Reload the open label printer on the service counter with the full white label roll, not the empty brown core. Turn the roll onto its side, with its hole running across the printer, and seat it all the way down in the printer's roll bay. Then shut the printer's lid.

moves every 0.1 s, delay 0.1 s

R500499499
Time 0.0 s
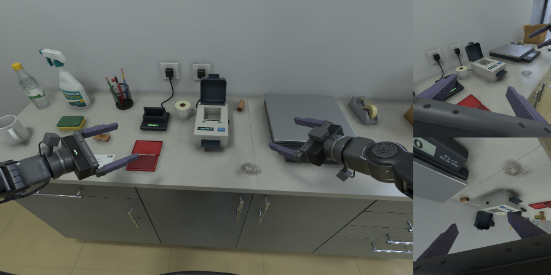C546 R560620369453545576428530438110e607565238 L440619360568528568561531427110e421545255

L501500504499500500500
L503500510498500501496
R500500500 L507502520496500502500
L510504530494501503497
L511505539492501503500
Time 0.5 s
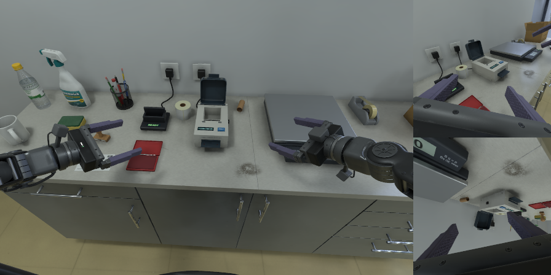C546 R560620369453545576428530438110e607565238 L442620367568533566560528425103e421545259

L513505543491500504496
L514505545490500504500
L514505545490500504497
L514507545491500504500
L514507545491500504496
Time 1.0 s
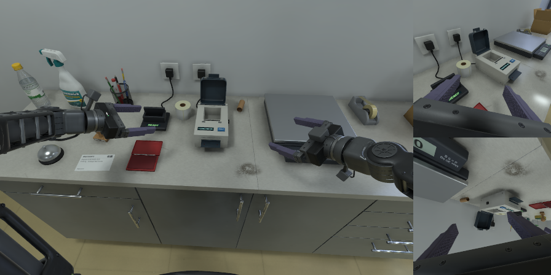C546 R560620369453545576428530438110e607565237 L449623391566549557556518419096e422548278

L513509545491500505500
L513510544491500505497
L513513543491500504500
L512516543491500504497
L511517540492500503500
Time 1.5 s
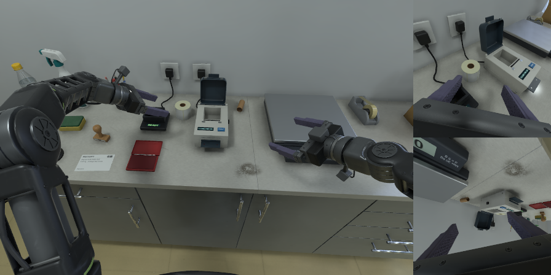C546 R560620369453545576428530438110e607565237 L457629416563564545554507416086e429559303

L511516535494500503500
L508514527495500503500
L505509518497499502500
L502505510499499501500
L500501503500500500500
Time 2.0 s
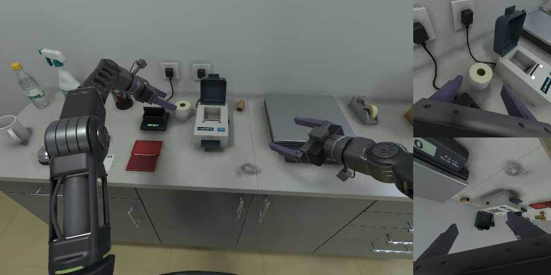C546 R560620369453545576428530438110e607565237 L462637431559571538553500415086e437578322

hold
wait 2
L500499499
hold
L500498498
hold
